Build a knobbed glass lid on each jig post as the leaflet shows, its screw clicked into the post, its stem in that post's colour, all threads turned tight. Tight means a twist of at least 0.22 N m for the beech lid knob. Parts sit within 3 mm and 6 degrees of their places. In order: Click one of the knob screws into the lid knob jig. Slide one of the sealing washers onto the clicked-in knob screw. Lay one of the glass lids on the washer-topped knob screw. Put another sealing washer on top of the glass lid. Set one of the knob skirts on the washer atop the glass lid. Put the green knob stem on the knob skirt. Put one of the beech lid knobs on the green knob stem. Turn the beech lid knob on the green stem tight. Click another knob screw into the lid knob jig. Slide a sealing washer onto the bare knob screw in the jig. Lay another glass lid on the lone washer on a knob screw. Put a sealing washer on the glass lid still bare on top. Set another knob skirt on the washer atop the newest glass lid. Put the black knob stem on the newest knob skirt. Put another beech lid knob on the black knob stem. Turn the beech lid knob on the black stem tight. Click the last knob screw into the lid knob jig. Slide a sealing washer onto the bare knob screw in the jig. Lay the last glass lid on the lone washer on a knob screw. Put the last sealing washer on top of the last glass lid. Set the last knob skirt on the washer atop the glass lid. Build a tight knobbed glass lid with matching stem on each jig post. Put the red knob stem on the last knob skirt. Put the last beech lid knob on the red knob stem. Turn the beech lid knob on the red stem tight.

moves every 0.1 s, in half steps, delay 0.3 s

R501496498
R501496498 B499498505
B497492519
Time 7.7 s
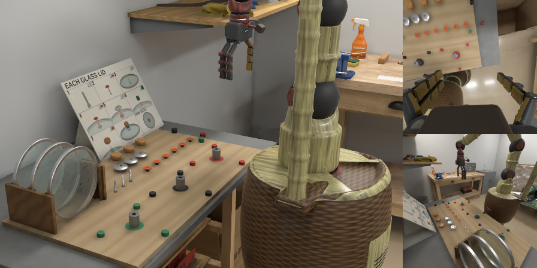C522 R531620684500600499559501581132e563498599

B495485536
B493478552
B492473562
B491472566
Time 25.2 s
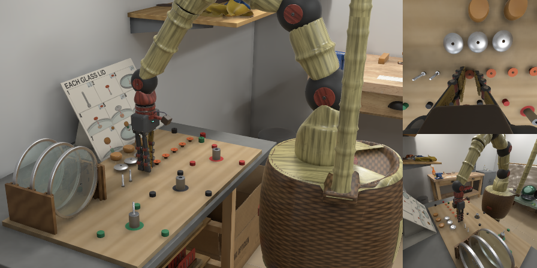C522 R458684645501600499547500588023e517532618

hold
R501480496
R502462490
R501446468
R504444444
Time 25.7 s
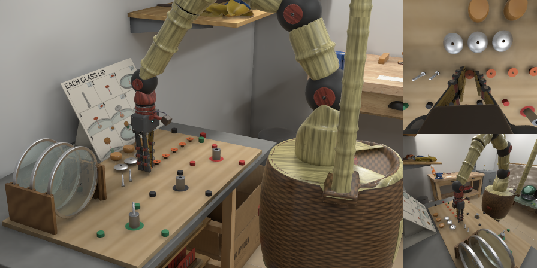C522 R458683644501600499547500588023e517531617

R501446422
R500454408
R500462402
R501466400
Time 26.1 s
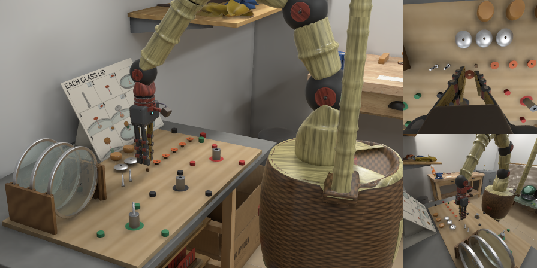C522 R458674636500600500547500588023e521525612

R503470399
R502474398
R502480396
R500482396
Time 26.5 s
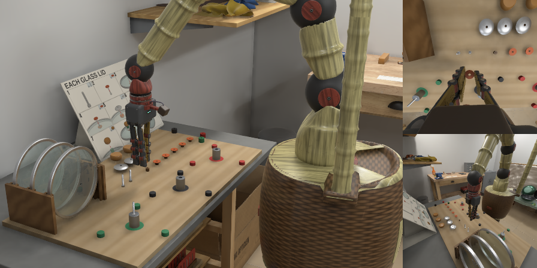C522 R457666616501600500547499588023e525519601

R502484396
R502486396
R502490396
R502496398
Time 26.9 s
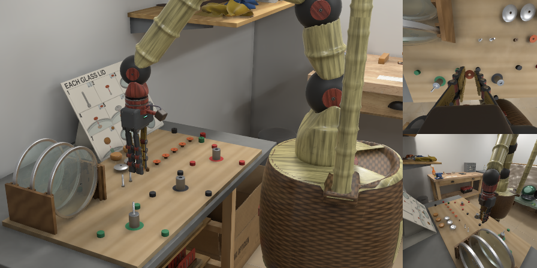C522 R457662591501600501547499588023e529515588

R501502404
R502508415
R502514437
R501522456
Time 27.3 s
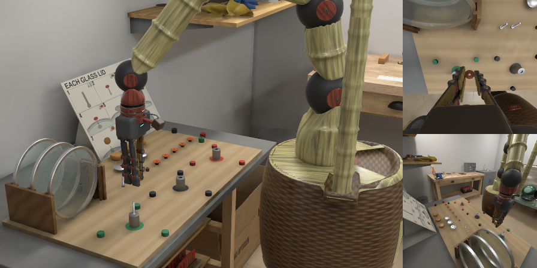C522 R457661570501600501547499588023e529515578

R502524477
R503520493
R502510501
hold
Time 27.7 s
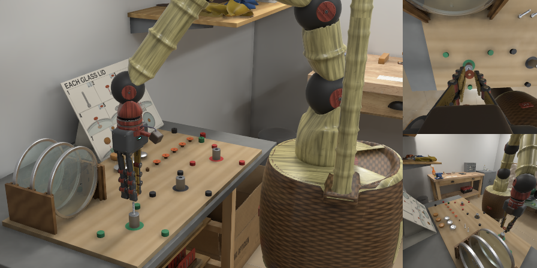C522 R457665560501600500547499588023e527517574

hold
hold
hold
R502502501
R503506503
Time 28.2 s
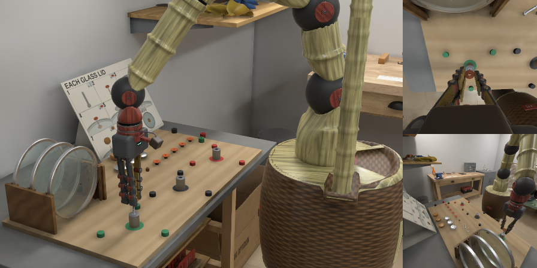C522 R457668559501600500547500588023e525519573

R503508503
R501506503
hold
R502498501
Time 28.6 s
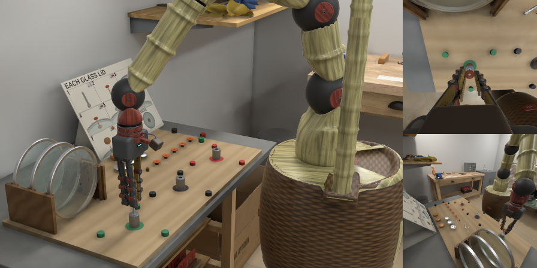C522 R457669559501600500547500588023e524519573

hold
hold
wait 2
R503496503
hold
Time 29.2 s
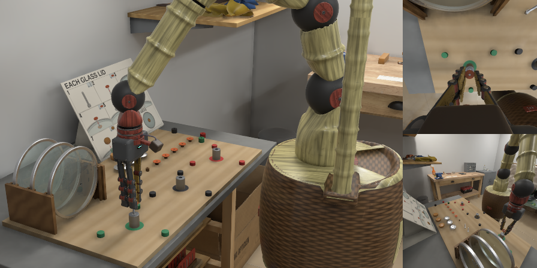C522 R457670559501600500547500588023e524520573

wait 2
R504508501
R504518501
R502524501
R502524501
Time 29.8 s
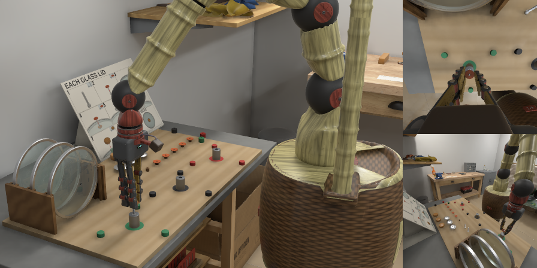C522 R457670560501600500547500588023e524520573

R502520501
R504512501499498502512
R502502501
R504498501
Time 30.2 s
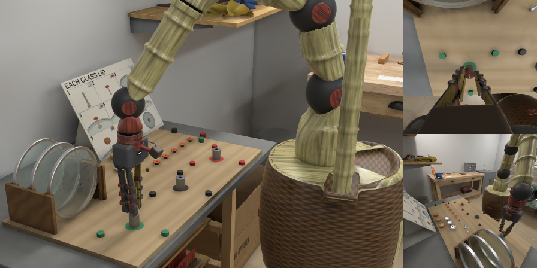C522 R457675560501600500547500588023e521523572

hold
hold
hold
hold
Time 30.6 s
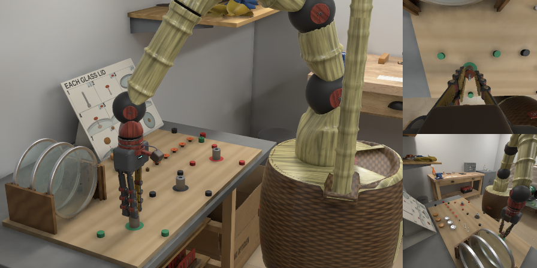C522 R458677560501600500546500589025e520524572

hold
R502478501500502500500
R499458502
R494432504500508500500
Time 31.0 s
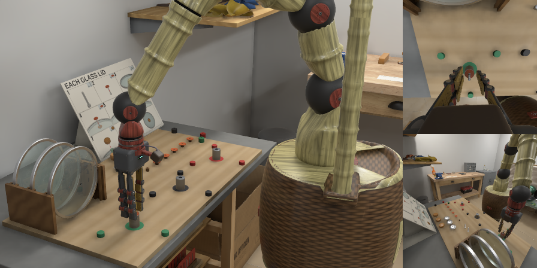C522 R458677560501600500546500589036e520524572

R489418507500516500495
R475406510500530500500
R465404515501540498500
R455404517501550498500
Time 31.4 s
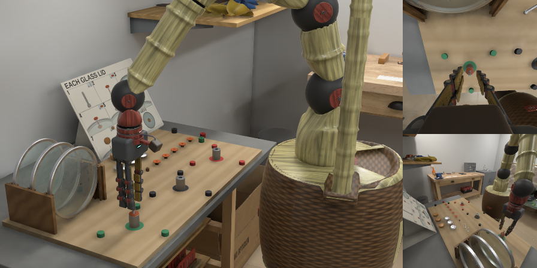C522 R456667560501600500550500587036e524520573

R450410520500556500500
R447418521500560500500
R447428521500562500500
R447436521500562500500
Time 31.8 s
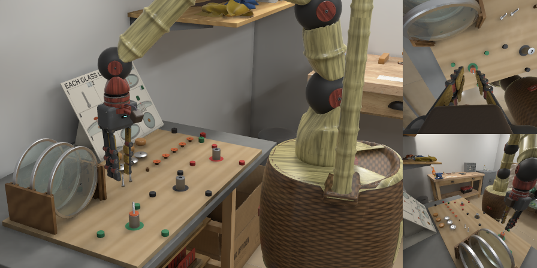C522 R448648563501600499574500567030e529514576

R446442520500560500500
R447450521500560500500
R447458521502560501500
R447466521502560501500
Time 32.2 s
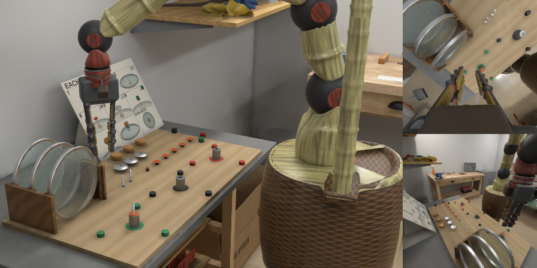C522 R435632567501600499597500524031e527513578

R450476520500558500500
R455488517500552500500
R462502516500544500500
R472520511501534503500
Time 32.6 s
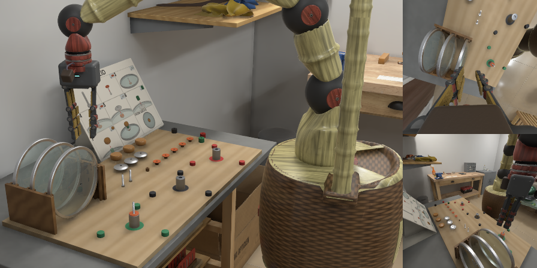C522 R423625571501600499598499480031e520516580

R482532508501524503500
R494532504499512502500
R499522502499504502500
R504510501
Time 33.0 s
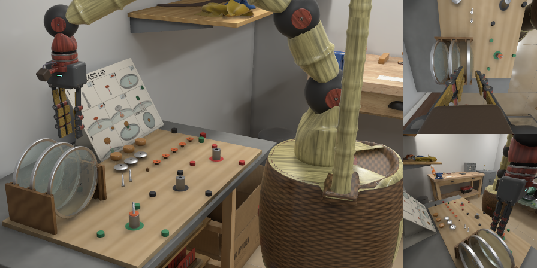C522 R416630574501600500589499455031e514521580

hold
hold
hold
R502512501
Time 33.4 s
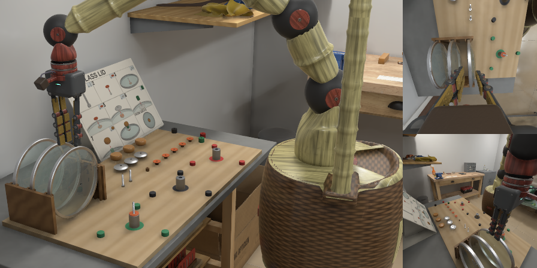C522 R416633574501600500589499453030e513522581

R502526501
R504530500
R504520501
R504508501
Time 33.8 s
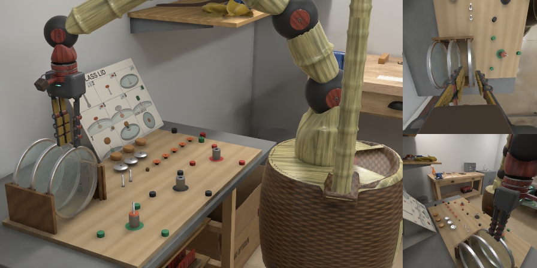C522 R416635574500600500589499454031e513523580

R504500501
hold
R502496501500500500470
hold
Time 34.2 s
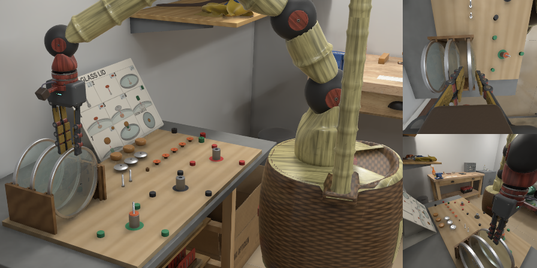C522 R416639574501600500589499454030e511524580

hold
hold
hold
hold
hold
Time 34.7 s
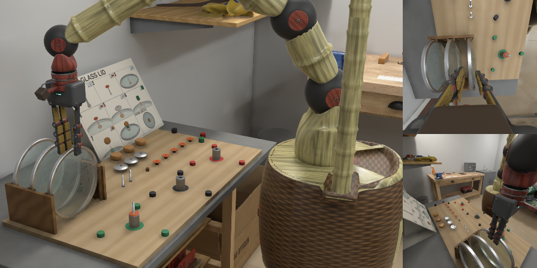C522 R415639573501600500589499454031e511525580

hold
hold
R504496501
hold
hold
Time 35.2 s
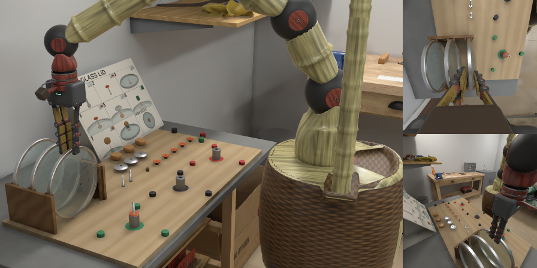C522 R415639573501600500589499454015e511525580

hold
hold
R504478501
R504454501
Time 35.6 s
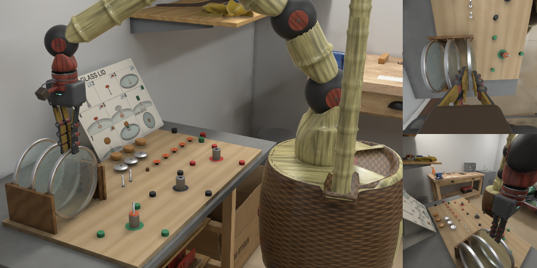C522 R416639573501600500589499454012e511524580

R502422501
R502400501
R504390500500494500500
R510394497503484499500
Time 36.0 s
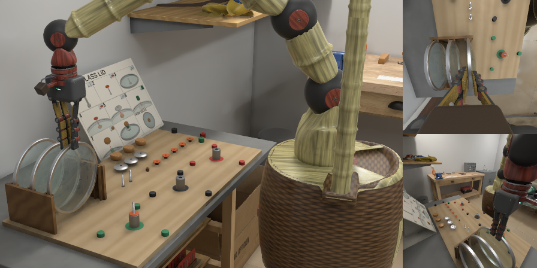C522 R416632573501600500589499454011e513522580

R515414493506472496500
R521436489507460492500
R524456488508452490500
R526470486508450490500
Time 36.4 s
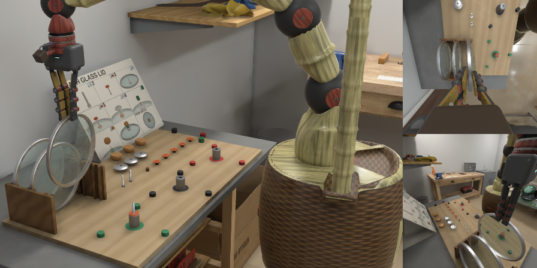C522 R417612573502600502593499464011e518516580

R529482485510448491500
R531488486510448491500
R533494485508448490500
R531498486508450490500
